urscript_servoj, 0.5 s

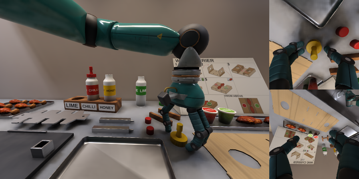R joints 94 86 -51 103 -65 81 68, 492 -237 249, 18 42 -89, -91 41 1, 82, tips 0 -50 145, 12 49 147, -12 49 147. L joints 102 52 -85 111 -91 77 147, 430 89 20, 1 0 -100, 41 91 0, 53, tips 0 36 145, 12 -35 146, -12 -35 146. Torso joints 445. Base. Head 37 11. Camera 180 56 190, 79 59 -19, 60 -80 0
servoj([1.6320, 1.5002, -0.8959, 1.8019, -1.1283, 1.4188, 1.1946]) # right
rq_move(89) # right
set_thumb([0.000, -0.050, 0.145]) # right
set_index([0.012, 0.049, 0.147]) # right
set_middle([-0.012, 0.049, 0.147]) # right
servoj([1.7753, 0.9076, -1.4913, 1.9447, -1.5904, 1.3385, 2.5722]) # left
rq_move(147) # left
set_thumb([0.000, 0.036, 0.145]) # left
set_index([0.012, -0.035, 0.146]) # left
set_middle([-0.012, -0.035, 0.146]) # left
set_torso([0.445])
set_base([0.000, 0.000, 0.0000])
set_head([0.6403, 0.1913])

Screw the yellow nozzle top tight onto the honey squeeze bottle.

rq_move(87) # right
servoj([1.7710, 0.9080, -1.4932, 1.9461, -1.5956, 1.3351, 2.5732]) # left
rq_move(169) # left
set_thumb([0.000, 0.031, 0.145]) # left
set_index([0.012, -0.030, 0.146]) # left
set_middle([-0.012, -0.030, 0.146]) # left
